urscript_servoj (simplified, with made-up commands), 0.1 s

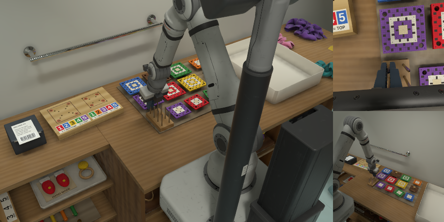R joints 1 34 124 5 5 -6, 556 -8 72, 30 0 -95, 0 -100 0, 5. Torso joints 490. Base. Camera -419 577 994, 63 -43 -64, -55 -83 2
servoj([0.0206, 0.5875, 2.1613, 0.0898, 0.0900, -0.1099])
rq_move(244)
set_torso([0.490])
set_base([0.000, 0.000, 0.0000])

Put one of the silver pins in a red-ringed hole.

servoj([0.0208, 0.5644, 2.1662, 0.0797, 0.1083, -0.0996])
rq_move(255)
set_base([0.000, 0.000, 0.0004])
